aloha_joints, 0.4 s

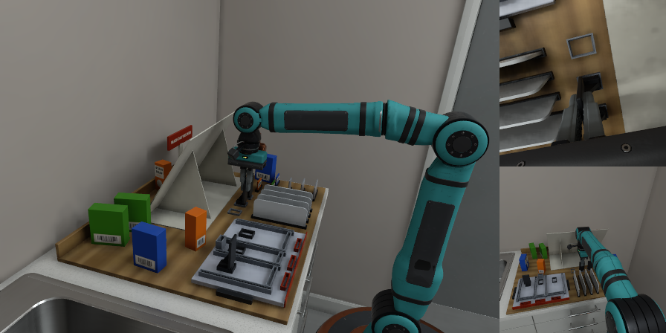R joints 17 -8 104 0 83 89, 555 -154 79, 0 0 -100, 96 -28 0, 5. Base. Camera 560 901 554, -1 -93 -36, -100 -1 6
[0.303, -0.132, 1.824, 0.002, 1.450, 1.556, 0.05, 0.000, 0.000, 0.000]

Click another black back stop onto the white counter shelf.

[0.223, -0.146, 1.779, 0.002, 1.509, 1.637, 0.00, 0.000, 0.000, 0.000]
